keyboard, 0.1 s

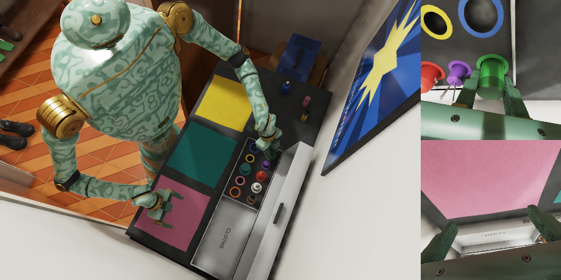R -198 1207 161, 45 88 -16, 33 1 94, 110. L 216 1238 419, 24 93 -27, 74 1 67, 35. Base. Camera 1299, -4 93 36, 100 5 0

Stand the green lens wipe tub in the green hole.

L> f2 x4
